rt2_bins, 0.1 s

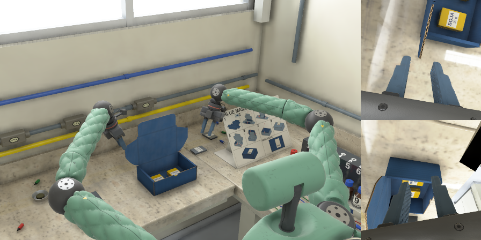R 899 -370 190, -9 41 -91, -91 -41 -9, 30. L 970 60 219, 0 -37 -93, -100 0 0, 30. Base. Camera -459 704 1121, 74 -50 -45, -56 -83 1

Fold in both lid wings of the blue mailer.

0 143 137 132 134 135 106 185 129 128 128 128 128 128 185 128 128 128
